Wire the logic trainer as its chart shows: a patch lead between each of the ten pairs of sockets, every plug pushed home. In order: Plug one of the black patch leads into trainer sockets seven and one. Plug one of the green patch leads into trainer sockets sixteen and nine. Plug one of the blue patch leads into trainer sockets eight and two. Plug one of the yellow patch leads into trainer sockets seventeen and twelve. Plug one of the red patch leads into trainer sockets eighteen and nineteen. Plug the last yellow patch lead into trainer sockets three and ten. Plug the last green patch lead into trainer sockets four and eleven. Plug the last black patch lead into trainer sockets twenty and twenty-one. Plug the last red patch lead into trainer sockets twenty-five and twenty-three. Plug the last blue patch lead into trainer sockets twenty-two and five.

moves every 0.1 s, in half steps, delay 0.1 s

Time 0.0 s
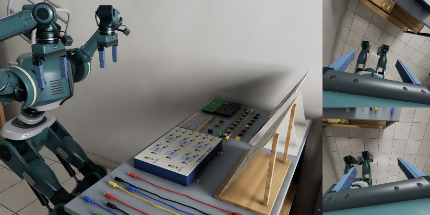C521 R411568486499600501471500404110e342539475 L442572574499600500471500404110e438530647

hold
B503498500
B510493500
B520486499
B530480499
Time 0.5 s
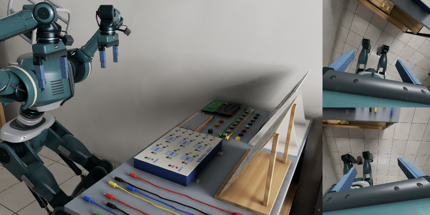C521 R413567484500600500471500404110e344539473 L444572572499600500471500404110e439530646

B539475499
B545470499
B548468499
B549467499
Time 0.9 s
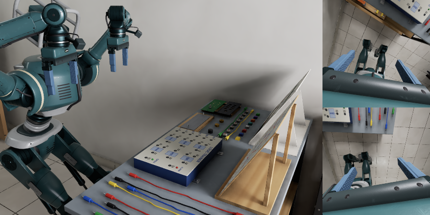C521 R427568467499600500471500404110e356539458 L458572555499600500471500404110e452530630

B548467498
B546469498
B542472499
B535477500
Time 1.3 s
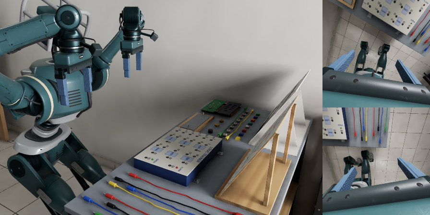C521 R442568447499600501470501405110e371539438 L474572534499600500470500405110e469530610

B526482500
B517489499
B507495499
hold
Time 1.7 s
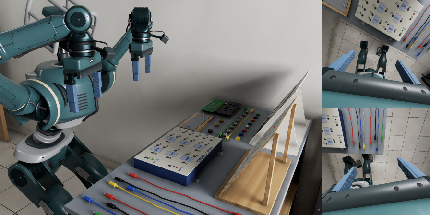C521 R450568437499600501470501405110e381539426 L482572524499600501470500405110e478530598

hold
hold
hold
hold
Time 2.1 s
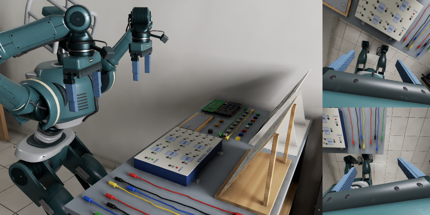C521 R450568437499600501470500405110e381539426 L482572525499600500470500405110e478530598

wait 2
R502502501502502499500
R501504502507506498500
R502506507512510495500e490506497
R504508509515516491500
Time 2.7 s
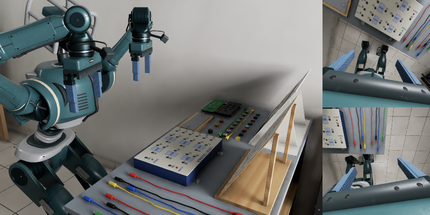C521 R450568437500600503468503405110e380540426 L482572525499600500470500405110e478530598

R507510512521520491500e483512494
R511512515527524491500e481514493
R514510518532528488500e478520490
R515508521538532487500e474526489
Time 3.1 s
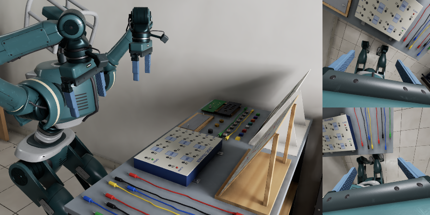C521 R452570440508598518455520413110e377542425 L482572525499600500470500405110e478530598

R519504523544538489500e474530487
R522498526552542491500e475534485
R528490526560544493500e475538485
R531484525567546497500e477544484
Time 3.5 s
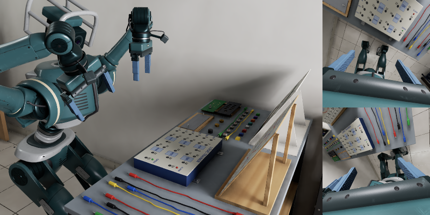C521 R456571445525586545436550441110e371549422 L482572525499600500470500405110e478530598

R536476522576548501500e477548484
R540466514583550505500e480554482
R542460505592548511500e486556482
R545456495598544519500
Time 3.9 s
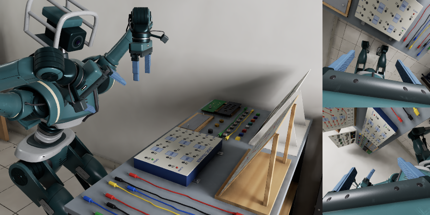C521 R464566450547551572424565503110e366559418 L482572525499600500470500405110e478531598

R550456484605540525500
R553462472612534531500e505562483
R558472461618528539500e511566482
R565486455622520546500e519564482
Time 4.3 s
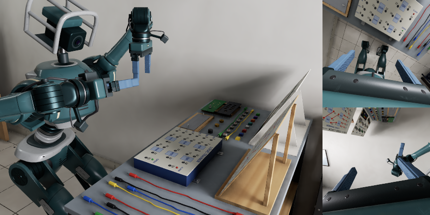C521 R475556447566501575426519564110e366572414 L482572525499600500470500405110e478531598

R572506455625512553500e527556484
R576532460628506558500e535550486
R584556470628502564500e541552486
R587582492625496569500e548546490 Le502498501
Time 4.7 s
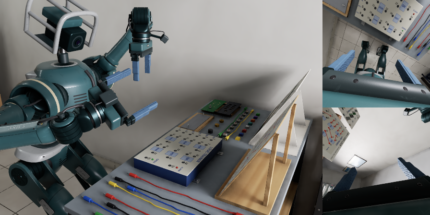C521 R490557438580469551444431546110e372585411 L482572525499600500470500405110e478531598

R585604516621490575500e556536490
R581624546619488583500e562528491
R566640573611488589500e566520494
R545650598600488594500e566516499
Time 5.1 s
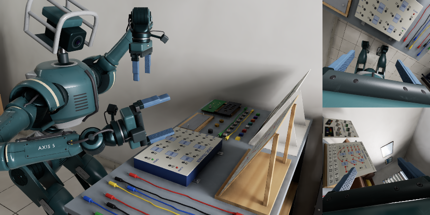C521 R509579441593483532497408461110e384594409 L482572525499600500470500405110e478531598

R524654607590494600500e570508502
R504648598578502605500e569494503
R490624562560514602500e563478504
R486596521545524596500e555468504
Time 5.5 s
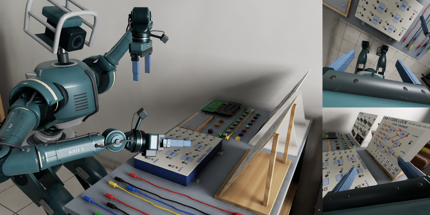C521 R515612464586530540548475416110e399596409 L482572525499600500470500405110e478530598

R483566494533530589500e550462507 Le498502499
R475542483526530583500e543456509 Le498496499
R465522483522530576500e537452510 Le501496498
R458506485519530571500e530454510
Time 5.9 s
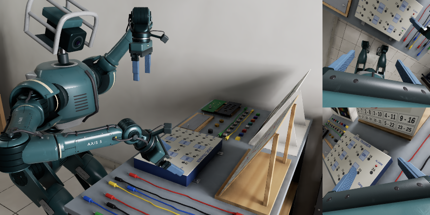C521 R511628465558571539527528408110e410587410 L482572525499600500470500405110e478531598

R451494491515528568500e531450514
R445486498510524565500e529448516
R439482503505520561500e523456514
R434484506501516558500e523458516
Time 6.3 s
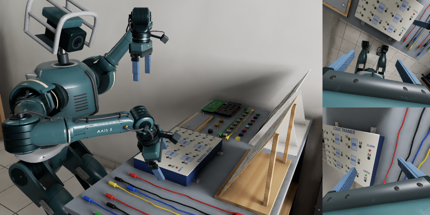C521 R500628462524589539487543410110e417577413 L482572525499600500470500405110e478531598

R432488507498512557500e522460518
R432486507495510552500e520464518
R437484504492508547500e516466517
R442482500489508543500e514470516
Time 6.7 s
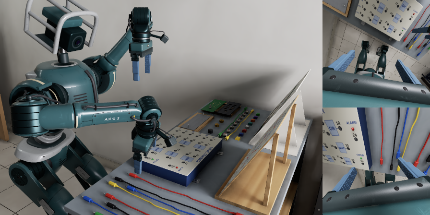C521 R485624463488592537462530413110e421568417 L482572525499600500470500405110e478531598

R451482498489506536500e512472516
R459484498490506530500e509478513
R468484498492504525500e508484510
R474486497493502519500e506486508
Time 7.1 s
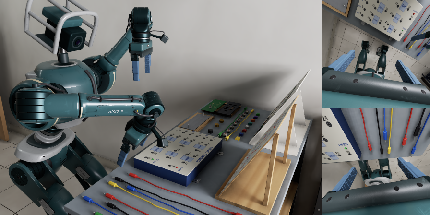C521 R474620463464588530451510414110e423562420 L482572525499600500470500405110e478531598

R482490499496502515500e505492505
R488494499497502510500e503494505
hold
hold
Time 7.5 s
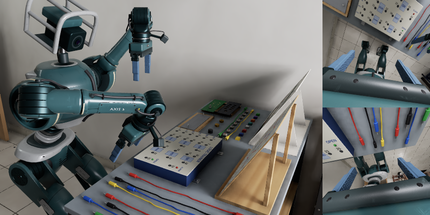C521 R469618462455585528448500414110e424560421 L482572525499600500470500405110e478531598

hold
R500514500500500500460 L490500475488498507460
R500532500500500500460 L478500449473494518460
R500554500500500500460 L470492426460490527460
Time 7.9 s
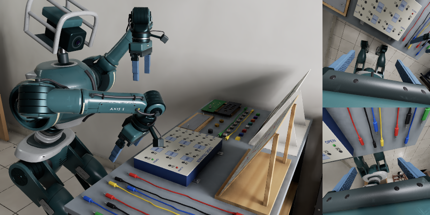C521 R469619463454585527448500414109e425560421 L481572522497600496471496405105e479531597

R500568500500500500460 L463480410450488533460e522522502
R500564500498500499460 L461458395442480541460e524524502
R500550500498500499460e508534492 L463436387436474549460e529532501
R502526501501500498460 L478416393434468555460e529536501
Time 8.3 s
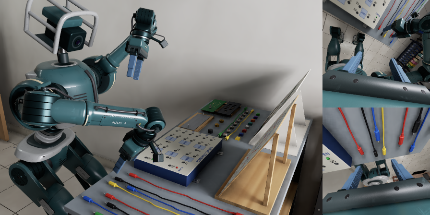C521 R469632462454585527448499414073e427565421 L473567503476589460487457411069e484536597

R500508500501500498460 L496402402437464558462e526536503
R500498500500500500467 L517392418441462561500e524532502
L538388433444460564500e519528505
L561392450450456566500
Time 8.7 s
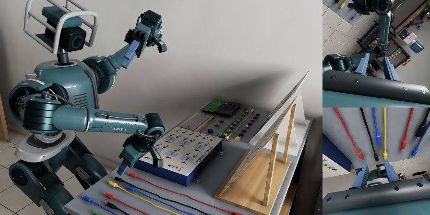C521 R469635463455585527449500414037e427568420 L472547482463546419534426442033e489543597

L577400464454456567500
L596412479458456568500
L609428493462456569500
L602450504470460560500
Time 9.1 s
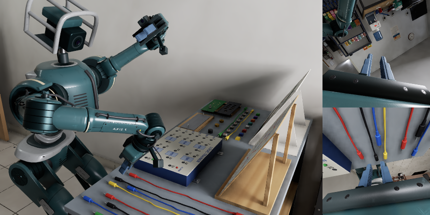C521 R469635463454585527449500414022e427568420 L488525473482499402581443486022e492547598

L594470512476466552500
L606488521479464559500
L626504531478460571500
L630524540479456575500
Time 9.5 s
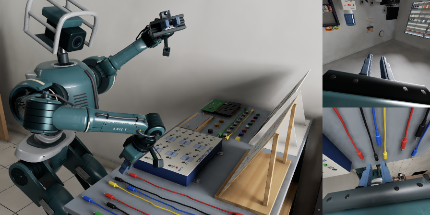C521 R469635463454585527449500414022e427568420 L511518475517479404597486520022e489544600

L625548543482458576500e473466499
L605570540483468580500
L584586534482478586500
L565600529484480587500
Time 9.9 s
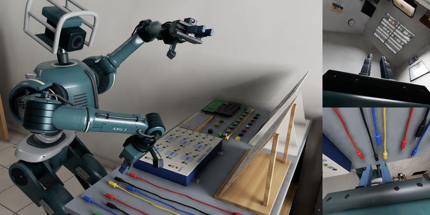C521 R469635463454585527449500414022e427568420 L538527484554488417578545544022e485538601

L549602527487482583500
L530588520491486568500
L514566516494490548500e467466477
L507556512496492540500e464466472
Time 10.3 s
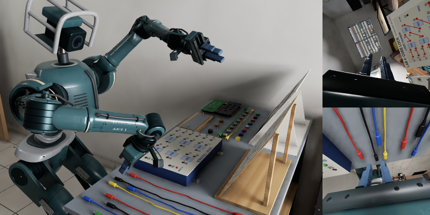C521 R469635463454585527449500414022e427568420 L550548490564516425531584544022e481533598

L505554512496492540500e477478477
L504564516496490547500e514512504
L497588520497488561500e554552532
L485608525497486576500
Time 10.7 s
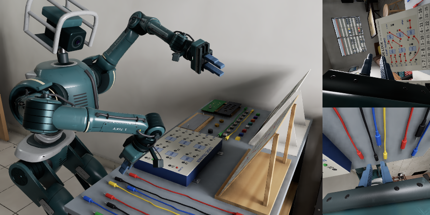C521 R469635462454585527449500414022e427568420 L551561493561534428499591542022e478530595

L468612527499486582500
L450610526500486587500
L435604527503488592500e533554517
L425592528506490590500e528548513
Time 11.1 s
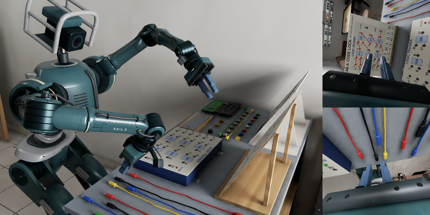C521 R469635463454585527449500414022e427568420 L544585499538564433443573538022e490545602

R500500500 L416572528507494584500e524546512
L419558526508496574500e519542513
L434558522505500553500e518544519
L452564519502502533500e519552522
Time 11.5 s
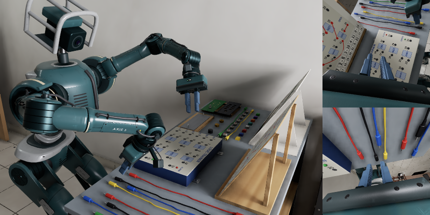C521 R469635463454585527449500414022e427568420 L526602505494578438410522536022e495555605

L470562511504500526500e516548508
L486550505505500520500
L496526501503500511500
L498508499
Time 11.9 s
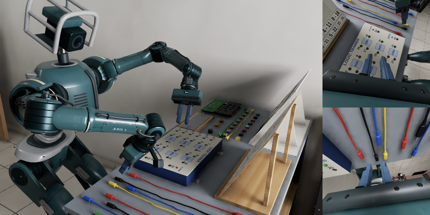C521 R469635463454585527449500414022e427568420 L519614508477577440407502537022e499564607

hold
hold
R487516509509500513500
R475532518516500525500
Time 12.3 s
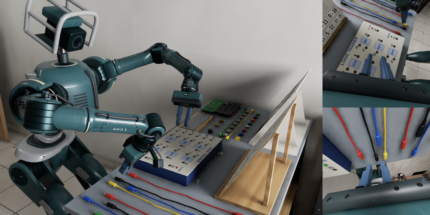C521 R469635463454585527449500414022e427568420 L519615508476576440407500537022e499565607

R473544518517500529500
R476548514516500527500
R483544510510500517500
R493534504504500507500
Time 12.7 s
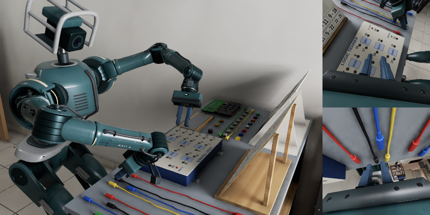C521 R464644466439570537448500414022e432577421 L519615508476577440407500537022e499565607

R498518501501500502500
hold
hold
R498516501501500498478
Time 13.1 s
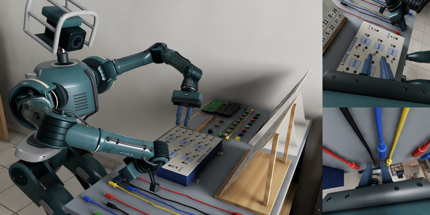C521 R463646467436566538449500414022e434579421 L519615508476577440407500537022e499565607

hold
hold
hold
hold
hold
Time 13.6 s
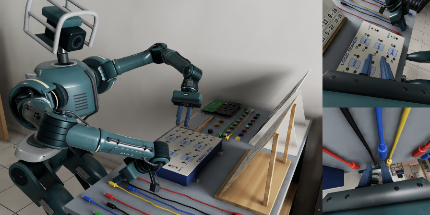C521 R463646466435566538449499414021e434579421 L519615508476577440407500537022e499565607

hold
hold
R500504506499502496500
R502480507498502493500e487480495
